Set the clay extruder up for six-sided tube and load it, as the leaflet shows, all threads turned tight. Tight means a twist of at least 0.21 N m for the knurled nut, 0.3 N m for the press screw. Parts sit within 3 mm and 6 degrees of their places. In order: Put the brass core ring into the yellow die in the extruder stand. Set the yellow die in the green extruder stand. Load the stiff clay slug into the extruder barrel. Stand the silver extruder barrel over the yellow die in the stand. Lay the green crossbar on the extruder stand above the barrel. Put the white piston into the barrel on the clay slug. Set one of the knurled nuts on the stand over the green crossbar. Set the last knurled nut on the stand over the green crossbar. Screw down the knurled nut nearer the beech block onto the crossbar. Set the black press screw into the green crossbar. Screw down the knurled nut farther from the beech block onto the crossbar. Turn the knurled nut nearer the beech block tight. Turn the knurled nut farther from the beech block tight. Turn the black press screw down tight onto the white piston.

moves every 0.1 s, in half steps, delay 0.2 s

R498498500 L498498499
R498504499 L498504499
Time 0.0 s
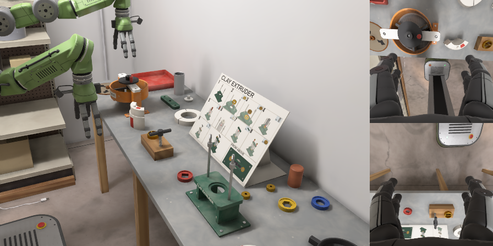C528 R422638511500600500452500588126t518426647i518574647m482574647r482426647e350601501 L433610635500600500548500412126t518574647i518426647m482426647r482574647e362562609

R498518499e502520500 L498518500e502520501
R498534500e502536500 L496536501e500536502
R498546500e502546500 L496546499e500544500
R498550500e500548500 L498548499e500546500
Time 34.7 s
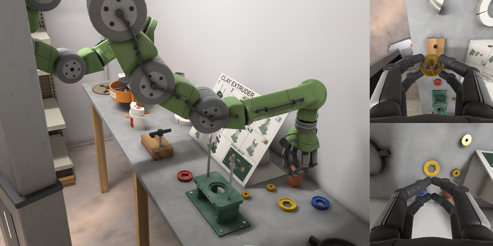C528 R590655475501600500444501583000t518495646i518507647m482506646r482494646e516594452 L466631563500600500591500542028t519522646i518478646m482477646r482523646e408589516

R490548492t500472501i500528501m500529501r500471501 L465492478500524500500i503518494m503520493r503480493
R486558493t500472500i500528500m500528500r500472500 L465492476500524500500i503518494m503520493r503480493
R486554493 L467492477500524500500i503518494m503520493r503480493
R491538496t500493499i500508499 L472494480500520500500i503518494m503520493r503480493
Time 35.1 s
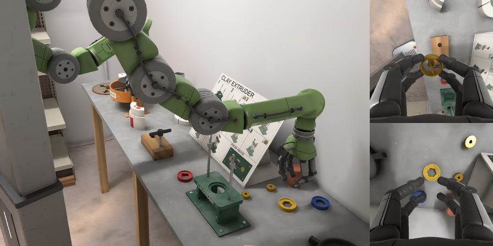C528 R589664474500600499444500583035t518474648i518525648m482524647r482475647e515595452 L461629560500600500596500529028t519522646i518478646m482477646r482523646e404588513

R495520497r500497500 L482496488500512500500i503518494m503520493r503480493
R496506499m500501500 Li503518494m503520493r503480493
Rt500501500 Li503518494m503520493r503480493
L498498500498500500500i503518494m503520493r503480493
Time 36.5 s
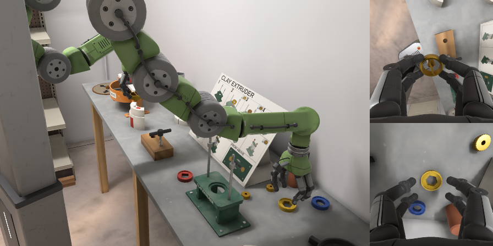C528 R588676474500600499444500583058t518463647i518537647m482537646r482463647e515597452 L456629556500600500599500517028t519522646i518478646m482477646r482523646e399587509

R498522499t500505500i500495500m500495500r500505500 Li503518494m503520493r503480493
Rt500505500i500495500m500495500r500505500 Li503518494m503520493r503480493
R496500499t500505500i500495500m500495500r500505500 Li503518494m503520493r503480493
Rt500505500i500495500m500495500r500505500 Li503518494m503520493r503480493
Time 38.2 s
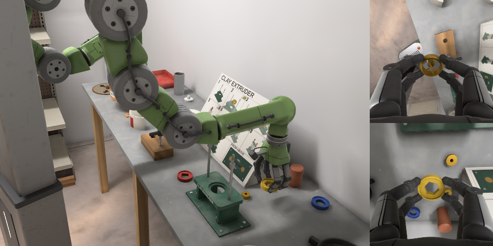C528 R570667478501600500456500590039t519473646i518528646m482528646r482473646e498605449 L456629556500600500598500517028t519522646i518478646m482477646r482523646e399587509

R429444551500522502500 Li503518494m503519493r503480493
R432446555500520502500 Li503518494m503520493r503480493
R434446558499520502500 Li503518494m503520493r503480493
R437446562499522502500 Li503518494m503520493r503480493
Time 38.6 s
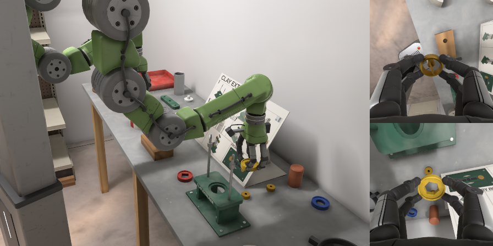C528 R554655488501600500472500596039t519473646i518528646m482528646r482473646e488606450 L456629556500600500599500517028t519522646i518478646m482477646r482523646e399587509

R438448565500522502500 Li503518494m503519493r503480493
R441450567500522502500 Li504518494m503519493r503480493
R441448567500522502500 Li504518494m504520493r504480493
R440448565500522502500 Li504518494m504520493r504480493
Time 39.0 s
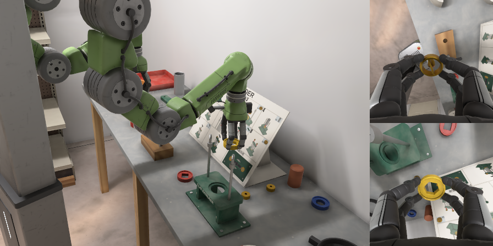C528 R541643502501600500488501599039t519473646i518528646m482528646r482473646e485604453 L456629556500600500599500517028t519522646i518478646m482477646r482523646e399587509

R440448565502522501500 Li504518494m504520493r504480493
R440450563502522501500 Li504518494m504519493r504480493
R437450562500520500500 L498498499i504518494m504519493r504480493
R439452559500520500500 Li504518494m504520493r504480493
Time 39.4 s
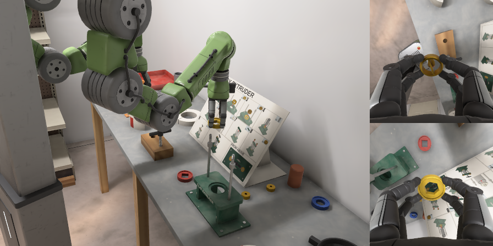C528 R528632517500600500505500600039t519473646i518528646m482528646r482473646e484598460 L456629556500600500599500517028t519522646i518478646m482477646r482523646e399587509

R443456552502520501500 Li504518494m504520493r504480493
R454464539502514501500 Li504518494m504520493r504480493
R469476523500508502500 Li504518494m504519493r504480493
R486488508500504500500 Li504518494m504519493r504480493
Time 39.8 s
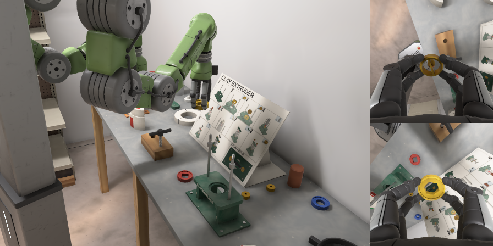C528 R515622530501600500520500598039t519473646i518528646m482528646r482473646e482587466 L456629556500600500599500517028t519522646i518478646m482477646r482523646e399587509

Li504518494m504520493r504480493
Li504518494m504520493r504480493
Li504518494m504520493r504480493
Li504518494m504519493r504480493
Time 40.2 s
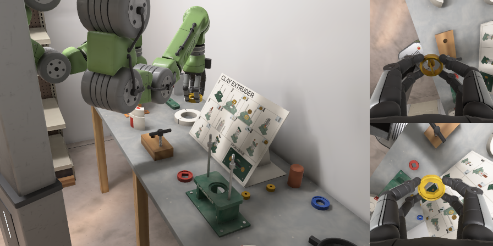C528 R511619533501600499524500597039t519473646i518528646m482528646r482473646e481584468 L456629556500600500599500517028t519522646i518478646m482477646r482523646e399587509

Li504518494m504519493r504480493
Li504518494m504520493r504480493
Li504518494m504520493r504480493
Li504518494m504520493r504480493
Li504518494m504519493r504480493
Li504518494m504519493r504480493
Li504518494m504520493r504480493
Ri501480494m501481494r501519494 Li504518494m504520493r504480493 B497494493
Ri501480494m501481494r501519494 Li504518494m504520493r504480493 B489483479
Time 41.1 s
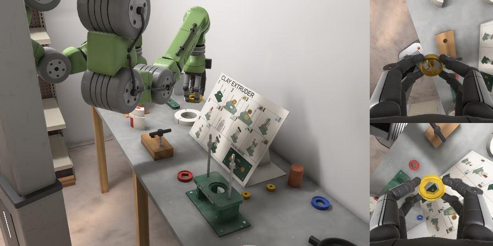C528 R511619533500600500524500597039t519473646i518528646m482528646r482473646e481584468 L456629556500600500598500517028t519522646i518478646m482477646r482523646e399587509

Ri501480494m501481494r501519494 Li504518494m504519493r504480493 B480471463
Ri501481494m501481494r501519494 Li504518494m504519493r504480493 B473462450
Ri501481494m501481494r501519494 Li504518494m504519493r504480493 B469456444
Ri501480494m501481494r501519494 Li504518494m504520493r504480493 B469455443
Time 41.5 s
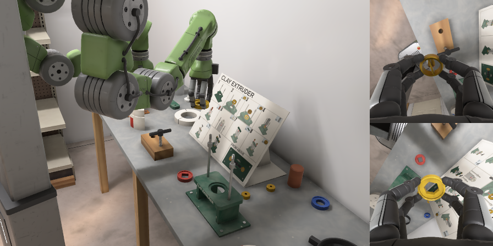C528 R518620517501600499532501595039t519473646i518528646m482528646r482473646e482584456 L465629545500600499600500509028t519522646i518478646m482477646r482523646e403587502

Ri502480494m502481494r502519494 Li504518494m504520493r504480493 B472460448
R494500510500500500500i502481494m502481494r502519494 Li504518494m504519493r504480493 B478469459
Rt499513496i502481494m502481494r502519494 Li504518494m504519493r504480493 B487481475
Ri502481494m502481494r502519494 Li504518494m504519493r504480493
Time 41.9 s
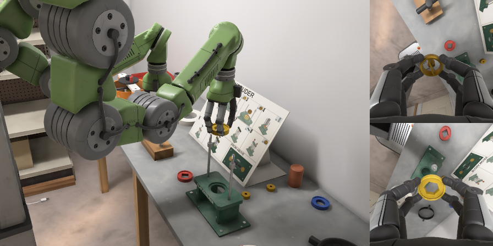C528 R530619472500600501547499588039t519473646i518528646m482528646r482473646e484584422 L482628509499600501600501493028t519522646i518478646m482477646r482523646e414587481

Ri502481494m502481494r502519494 Li504518494m504520493r504480493
Ri502481494m502481494r502519494 Li504518494m504520493r504480493
Ri502481494m502481494r502519494 Li504518494m504519493r504480493
Ri502481494m502481494r502519494 Li504518494m504519493r504480493
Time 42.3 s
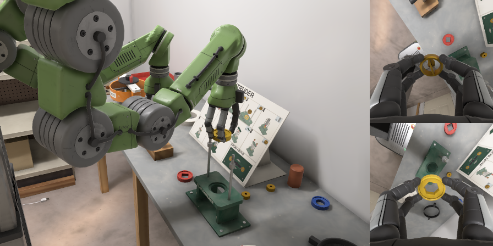C528 R530619469500600500549500587039t519473646i518528646m482528646r482473646e483585414 L483629507500600500600500490028t519522646i518478646m482477646r482523646e416587475

Ri502481494m502481494r502519494 Li504518494m504519493r504480493
Ri502481494m502481494r502519494 Li504518494m504520493r504480493
Ri502481494m502481494r502519494 Li504518494m504520493r504480493
Ri502481494m502481494r502519494 Li504518494m504519493r504480493
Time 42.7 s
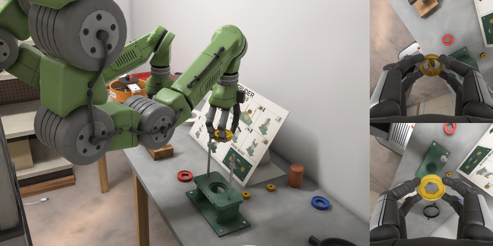C528 R530619468500600500550500587039t519473646i518528646m482528646r482473646e483585414 L484628506500600500600500490028t519522646i518478646m482477646r482523646e416587476

Ri502481494m502481494r502519494 Li504518494m504519493r504480493
R498506500i502481494m502481494r502519494 Li504518494m504519493r504480493
R497528497i502481494m502481494r502519494e497516495 Li504518494m504520493r504480493
R497552497i502481494m502481494r502519494e494528493 Li504518494m504520493r504480493e500498500
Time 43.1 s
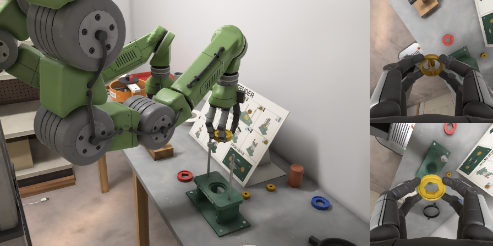C528 R530619469500600500550500587039t519473646i518528646m482528646r482473646e483585414 L484629506500600500600500490028t519522646i518478646m482477646r482523646e416587475

R498576499i502481494m502481494r502519494 Li504518494m504519493r504480493
R499588502i502481494m502481494r502519494 Li504518494m504519493r504480493
R499596502i502481494m502481494r502519494 Li504518494m504519493r504480493
R500596502i502481494m502481494r502519494e491538490 Li504518494m504520493r504480493e502498501
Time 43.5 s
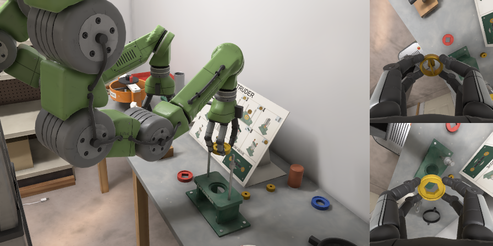C528 R530633469500600500549500587039t519473646i518528646m482528646r482473646e482591413 L483628506500600500600500490028t519522646i518478646m482477646r482523646e416587475

R500594500i502481494m502481494r502519494 Li504518494m504520493r504480493
R498586499i502481494m502481494r502519494 Li504518494m504519493r504480493
R498566499i502481494m502481494r502519494 Li504518494m504519493r504480493
R498544499i502481494m502481494r502519494 Li504518494m504519493r504480493
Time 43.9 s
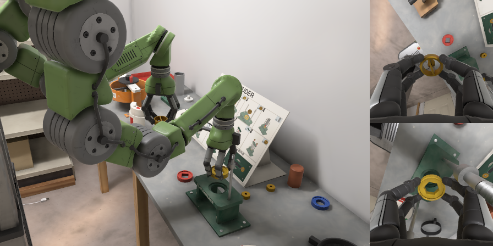C528 R530654469500600499550501587039t519473646i518528646m482528646r482473646e481600411 L484629506500600500600500490028t519522646i518478646m482477646r482523646e416587475

R498522499i502481494m502481495r502519494 Li504518494m504520493r504480493
Ri502481494m502481495r502519494 Li504518494m504520493r504480493
Ri502481494m502481494r502519494 Li504518494m504519493r504480493
Ri502481494m502481494r502519494 Li504518494m504519493r504480493
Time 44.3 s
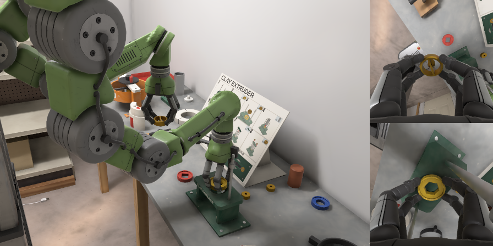C528 R530663469500600500550500587039t519473646i518528646m482528646r482473646e480604411 L483629506500600500600500490028t519522646i518478646m482477646r482523646e416587475

R499498496i502481494m502481494r502519494 Li504518494m504519493r504480493
R500498494i502481494m502481494r502519494 Li504518494m504519493r504480493
R500498494i502481494m502481494r502519494 Li504518494m504519493r504480493
R499502494i502481494m502481494r502519494 Li504518494m504519493r504480493
R499504496i502481494m502481494r502519494 Li504518494m504519493r504480493
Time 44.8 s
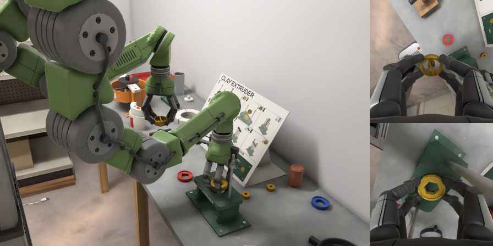C528 R530662469500600500550500587039t519473646i518528646m482528646r482473646e480604410 L483629506500600500600500490028t519522646i518478646m482477646r482523646e416587475

R500506498i502481494m502481495r502519494 Li504518494m504519493r504480493
R500506498i502481494m502481495r502519494 Li504518494m504519493r504480493
Ri502481494m502481494r502519494 Li504518494m504519493r504480493
R498500499i502481494m502481494r502519494 Li504518494m504519493r504480493
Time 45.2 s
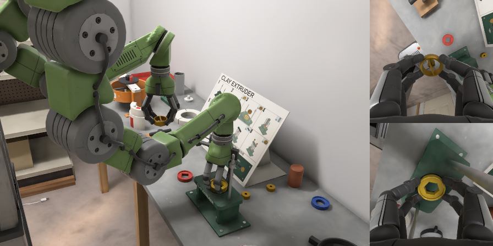C528 R530664468500600500550500587039t519473646i518528646m482528646r482473646e480604410 L483629506500600500600500490028t519522646i518478646m482477646r482523646e416587475

Ri502481494m502481494r502519494 Li504518494m504519493r504480493
Ri502481494m502481494r502519494 Li504518494m504519493r504480493
Rt499508498i502487497m502487497r502513497 Li504518494m504519493r504480493
Rt500502500i500497500m500497500r500503500 Li504518494m504519493r504480493
Rt500499500i500501500m500501500r500499500 Li504518494m504519493r504480493
Rt500499500i500501500m500501500r500499500 Li504518494m504519493r504480493
Rt500498500i500502500m500501500r500499500 Li504518494m504519493r504480493
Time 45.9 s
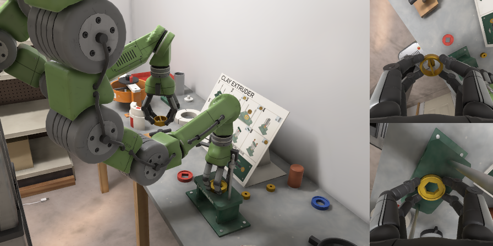C528 R530664468500600500549500587040t519472646i518528646m482528646r482472647e480604410 L483629506500600500600500490028t519522646i518478646m482477646r482523646e416587475

Rt500498500i500502500m500502500r500498500 Li504518494m504519493r504480493
Rt500496500i500504500m500504500r500496500 Li504518494m504519493r504480493
Li504518494m504519493r504480493
Ri500502500m500502500 Li504518494m504519493r504480493
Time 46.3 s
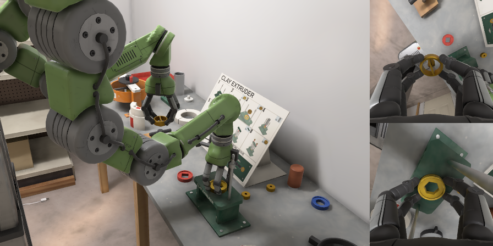C528 R530664468500600500549500587045t519470646i518531647m482531647r482470647e480604410 L484629506500600500600500490028t519522646i518478646m482477646r482523646e416587475

Li504518494m504519493r504480493
R500492498 Li504518494m504519493r504480493
R500474498500498500500r500499500 Li504518494m504519493r504480493
R500450498t500499500 Li504518494m504519493r504480493
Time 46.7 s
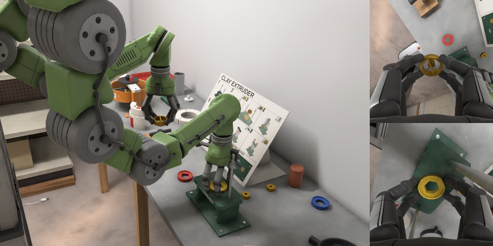C528 R530664468500600500550500587051t519467646i518533647m482534647r482467647e480604410 L483629506500600500600500490028t519522646i518478646m482477646r482523646e416587475

R498424499 Li504518494m504519493r504480493
R498408499t499500500r500501500 L499498490i504518494m504519493r504480493
R498400500t500505499i500493499m500493499r500507499 L502498468i504518494m504519493r504480493
R500398498t500503500i500498500m500497500r500503500 L508502444i504518494m504519493r504480493
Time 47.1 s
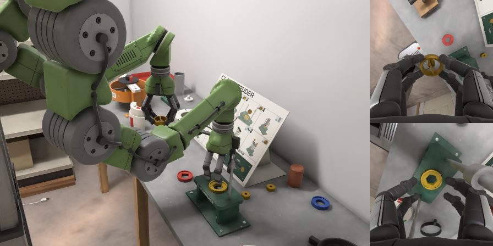C528 R530651468500600500549500587051t519466646i518533647m482533647r482466647e480602410 L484629506500600500600500490028t519522646i518478646m482477646r482523646e416587475

R502396493500502500500t500504500i500493499m500493499r500507499 L517512423i504518494m504519493r504480493
R509400485498506500500t500500501i500501500m500501500r500499500 L527522411i504518494m504519493r504480493
R520410474498512500500 L539528411i504518494m504519493r504480493
R531428459500520502500m500503501 L549532417i504518494m504519493r504480493
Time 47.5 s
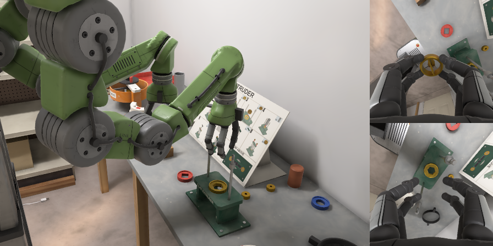C528 R531629468501600501550499587043t519470646i518529646m482528646r482472646e482593412 L487631493499600500600501490028t519522646i518478646m482477646r482523646e415588475

R541464444500526502500 L560536427i504518494m504519493r504480493
R553498433498530500500 L569538439i504518494m504519493r504480493
R554528428498534500500e505486470 L579540453i504518494m504519493r504480493
R552546431500534500500e505498470 L584540466i504518494m504519493r504480493e540502496
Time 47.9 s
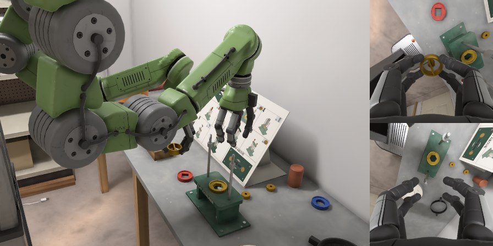C528 R538617458500600501563499578045t519469647i518531646m482531647r482470646e485583410 L498639476499600500599501490028t519522646i518478646m482477646r482523646e422594475

R549558436500530498500 L585542478i504518494m504519493r504480493
R546564437500528498500 L586546488i504518494m504519493r504480493
R545566441500528498500 L584546499i504518494m504519493r504480493
R543570443500528498500 L571550504i504518494m504519493r504480493
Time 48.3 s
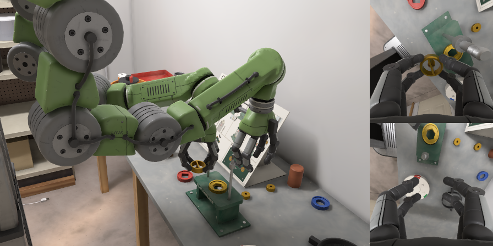C528 R550628443500600500580500560045t519469647i518531646m482531647r482469646e487584404 L517649469499600500599501490028t519522646i518478646m482477646r482523646e438595473

R542572446500526498500 L545546505i504518494m504519493r504480493
R538572447500524498500 L520536505i504518494m504519493r504480493
R535570450500524498500 L503518503i504518494m504519493r504480493
R532566455500522498500e509512494 Li504518494m504519493r504480493e500520502
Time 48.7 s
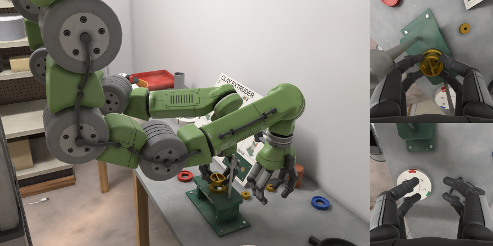C528 R561644430500600500591500542045t519469647i518531646m482531647r482469646e490593401 L530659469498600500599502490028t519522646i518478646m482477646r482523646e453595473

R524552465500516498500 Li504518494m504519493r504480493
R517536477500510498500 Li504518494m504519493r504480493
R510516489500506498500 Li504518494m504519493r504480493
Li504518494m504519493r504480493
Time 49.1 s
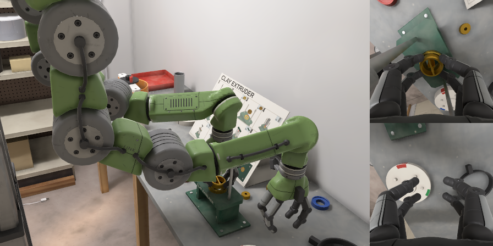C528 R568657421500600500596500528045t519469647i518531646m482531647r482469646e493597398 L530661469500600500600500490028t519522646i518478646m482477646r482523646e453598473

Li504518494m504519493r504480493
Li504518494m504519493r504480493
Li504518494m504519493r504480493
Li504518494m504519493r504480493
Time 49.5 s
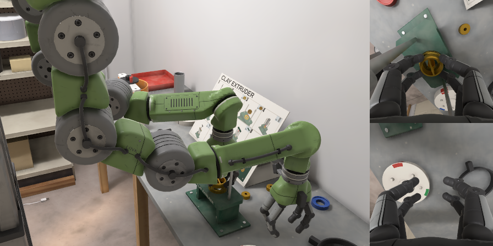C528 R568659420500600500596500527045t519469647i518531646m482531647r482469646e494597398 L530661469500600500600500490028t519522646i518478646m482477646r482523646e453598473

R497498503 Li504518494m504519493r504480493
Li504518494m504519493r504480493
R496496501 Li504518494m504519493r504480493
Li504518494m504519493r504480493
Li504518494m504519493r504480493
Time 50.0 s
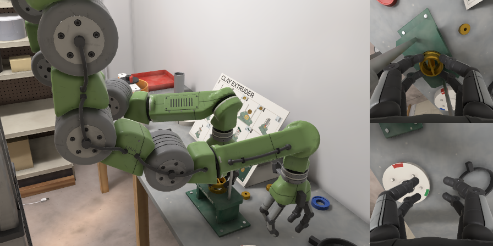C528 R568659421500600500596500527045t519469647i518531646m482531647r482469646e494597398 L530661469500600500600500490028t519522646i518478646m482477646r482523646e453598473

Li504518494m504519493r504480493
L498500499i504518494m504519493r504480493
L499504496i504518494m504519493r504480493
L499504496i504518494m504519493r504480493
L498504499i504518494m504519493r504480493
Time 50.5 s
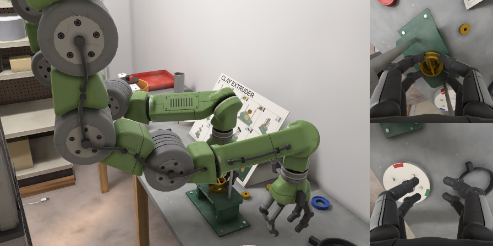C528 R568659421500600500596500527045t519469647i518531646m482531647r482469646e494597398 L530661469500600500600500490028t519522646i518478646m482477646r482523646e453598473

Li504518494m504519493r504480493
Li504518494m504519493r504480493
Li505518494m504519493r504480493
Li505518494m505519493r504480493
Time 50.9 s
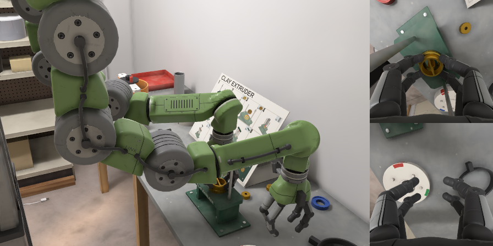C528 R568659421500600500596500527045t519469647i518531646m482531647r482469646e494597398 L530662469500600500600500490028t519522646i518478646m482477646r482523646e453598473

Lt499489496i503516494m503518494r503482494
Lt499495499i502508498m502508498r502492498
Lt500501500i500500501m500499500r500500501
Lt500501500i500499500r500501500
L496500501t500502500i500499500m500499500r500502500
Lt500502500i500498500m500499500r500502500
Lt500503500i500496500m500497500r500504500
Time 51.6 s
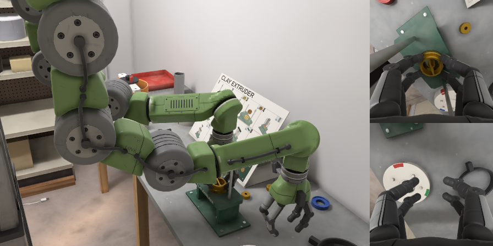C528 R568659421500600500596500527045t519469647i518531646m482531647r482469646e494597398 L530662469500600500600500490031t519523646i518477647m482475647r482524647e453598473

Lt500505500i500494500m500495500r500505500
Li500496500m500496500r500506500
Lm500498500r500503500
Lr500501500
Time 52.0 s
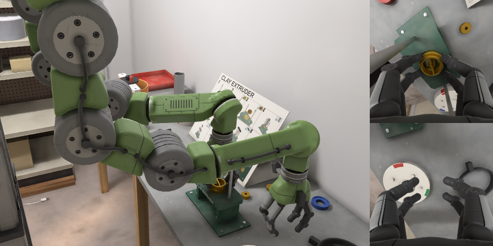C528 R568659421500600500596500527045t519469647i518531646m482531647r482469646e494597398 L530662469500600500600500490038t519527647i518473647m482472647r482528647e453598473

L498482500r500499500
L498458500t500501500i500498500m500499500r500501500
L494432500500498500500t500507500i500493500m500493500r500506500
L488410501t500508500i500491500m500492500r500508500
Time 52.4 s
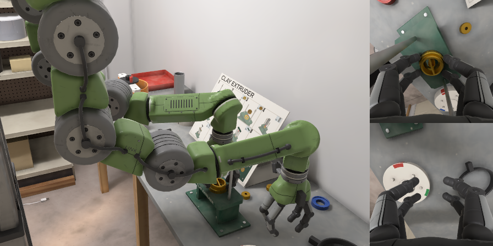C528 R568659421500600500596500527045t519469647i518531646m482531647r482469646e494597398 L530661469500600500600500490043t519530647i518471647m482470647r482531647e453598473

Re502506501 L476400502
L462400504
L446408506
L431418512
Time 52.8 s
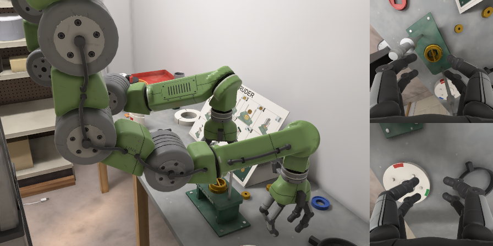C528 R568659421500600500596500527045t519469647i518531646m482531647r482469646e494598398 L528643469500600500600500491057t519537647i518464647m482464647r482537647e451593473

Re502502501 L417436523e434462509
L408456536
L412478552
L421500570
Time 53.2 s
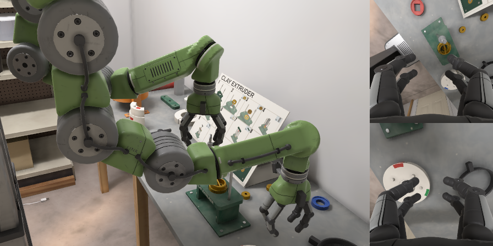C528 R568659421500600500596500527045t519469647i518531646m482531647r482469646e494598398 L514626472501600500600499491060t519538647i518462647m482463647r482538647e439586474

L437516584
L456528592
L473536596
L485542595
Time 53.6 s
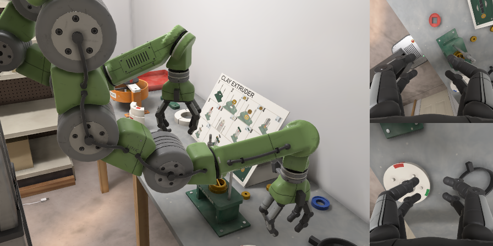C528 R568659421500600500596500527045t519469647i518531646m482531647r482469646e494598398 L497624486501600499600499491060t519538647i518462647m482463647r482538647e424585476

L493540578
L498534558
L498520533
L499508511
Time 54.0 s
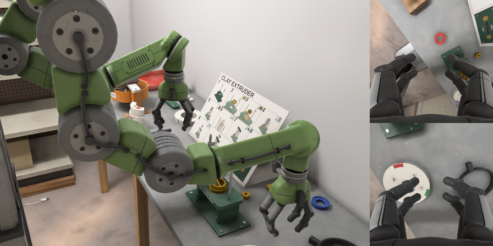C528 R568659421500600500596500527045t519469647i518531646m482531647r482469646e494598398 L494633505500600499600500491060t519538647i518462647m482463647r482538647e424588478

L498500500
hold
hold
hold
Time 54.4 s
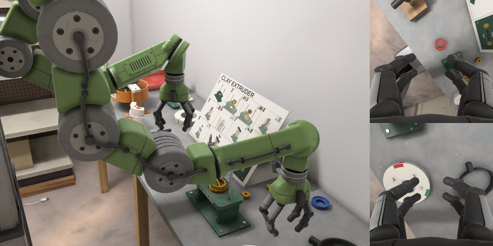C528 R568659421500600500596500527045t519469647i518531646m482531647r482469646e494598398 L494635510499600500600500491060t519538647i518462647m482463647r482538647e425589479

hold
L500500498
hold
hold
hold
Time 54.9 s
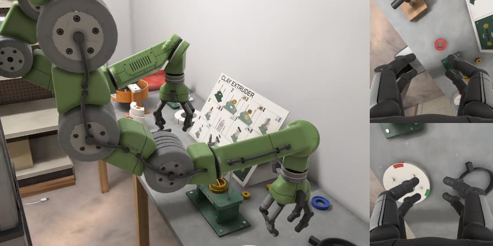C528 R568659421500600500596500527045t519469647i518531646m482531647r482469646e494598398 L494636509499600500600500491060t519538647i518462647m482463647r482538647e425589479

B504501500
B512505500
B523511500
B534516500
B542519500
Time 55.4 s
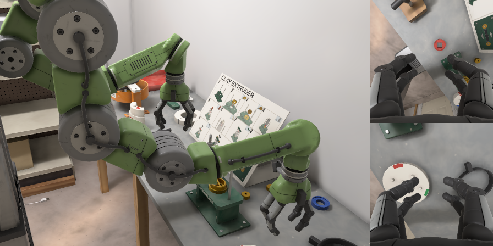C528 R569658422500600500596500527045t519469647i518531646m482531647r482469646e496598400 L495635510500600500600500491060t519538647i518462647m482463647r482538647e427589481

B547521500
B549522500
B548522500
B545520500
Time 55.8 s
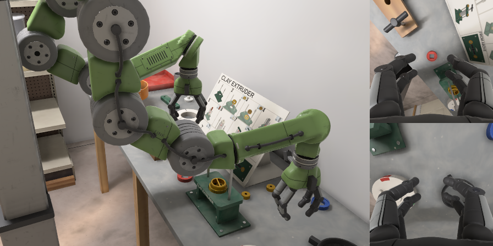C528 R581659438500600500596500527045t519469647i518531646m482531647r482469646e507598415 L507636526500600500600500491060t519538647i518462647m482463647r482538647e438589496

B539518500
B531514500
B521510500
B510505500
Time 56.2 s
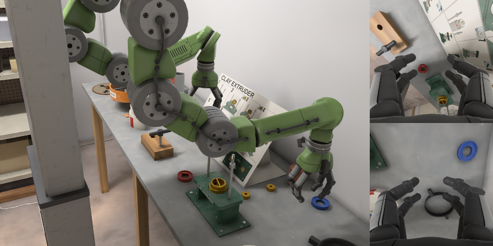C528 R595659456500600500596500527045t519469647i518531646m482531647r482469646e520598432 L521636544499600500600501491060t519538647i518462647m482463647r482538647e451589514

hold
hold
R497498495
hold
